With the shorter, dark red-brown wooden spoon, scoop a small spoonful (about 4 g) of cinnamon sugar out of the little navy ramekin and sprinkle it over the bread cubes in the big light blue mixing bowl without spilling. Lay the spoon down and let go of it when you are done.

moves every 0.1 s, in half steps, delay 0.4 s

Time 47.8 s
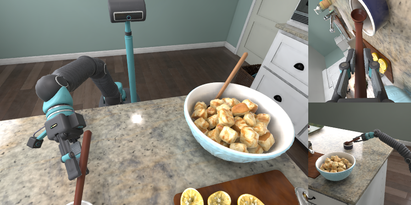C541 R459592297546538420522583551016e430606433

R500496504
R501492512
R501480525497498501500
R500470536496498505500
R499464548490494515500
R499468557483488530500
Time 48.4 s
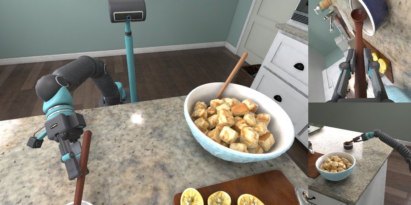C541 R459591297546538420522583551016e430606433

R493484561485486544500
R485502557491488551500
R478512549493490555500
R475512548494490557500
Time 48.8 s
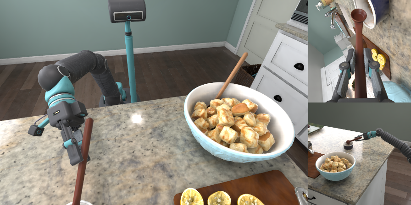C541 R459586304546537419517586548016e430603440

R473512547494492557500
R472514549494492557500
R471518550494492557500
R470522552496492558500
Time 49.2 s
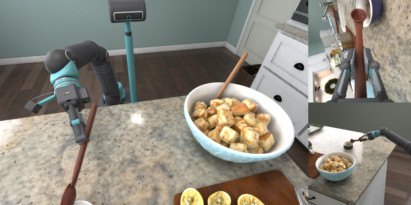C541 R456585316539544419481590540016e430598452

R470526552494492557500
R468530551495492556500
R466534552495492556500
R464536551494492557500
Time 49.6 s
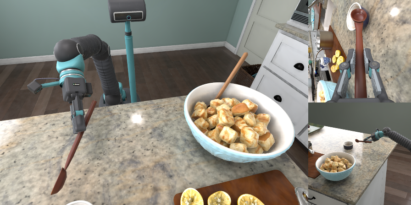C541 R450588327523554419443575534016e430595462

R462538551493490556500
R459544549493490555500
R456554541494492548500
R457560530497494538500
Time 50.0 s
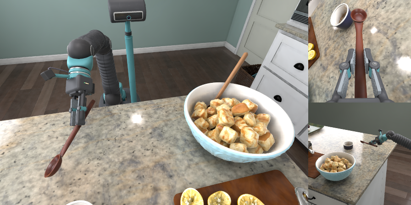C541 R443595338505557418415546526016e429593476

R471552510498496521500
R487538494
R496528485502500501500
R499522488
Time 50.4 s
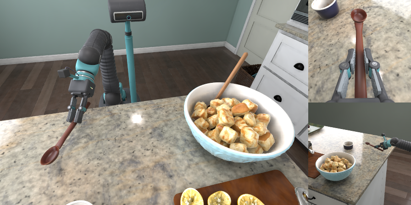C541 R434605348489551415402510518016e427593492

R499516493
R500508496
hold
hold
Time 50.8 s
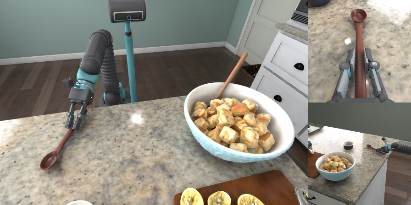C541 R430614348486549414401500516016e427593494

hold
hold
R500502500500500500524
hold
